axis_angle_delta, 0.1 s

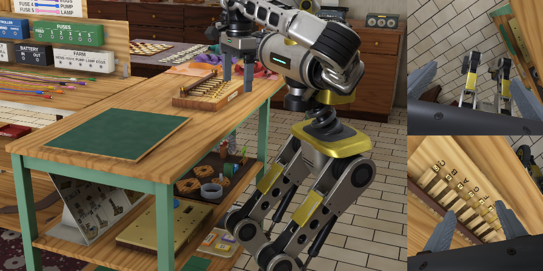R 10 -580 954, 0 0 -100, -27 96 0, 60. L 333 161 1040, 0 0 -100, 0 -100 0, 110. Base. Camera 906 1311 1371, -36 -86 -35, -92 38 1

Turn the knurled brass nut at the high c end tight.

done
